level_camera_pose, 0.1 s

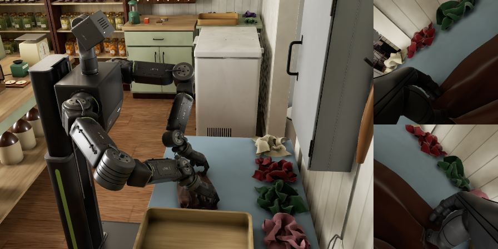R 48 904 1056, 1 100 0, 99 -1 10, 15, tips 13 28 103, 19 55 104, 5 57 104, -8 33 52, -18 33 47. L 24 903 1249, 1 100 0, -99 1 -15, 24, tips 13 -21 104, 19 -58 106, 5 -58 105, -8 -34 56, -18 -33 50. Base. Camera 1675, -1 47 88, 100 3 0
R512726514501600500599499510015t500500500i500500500m500500500r500500500l500500500 L506726562501600500401501485024t500500500i500500500m500500500r500500500l500500500 B500500500

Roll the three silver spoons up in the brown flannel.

R512726514501600500600499510030t499489502i501506501m500504501r500500502l500500502 L506726562501600500401501485025t499500501m500500499
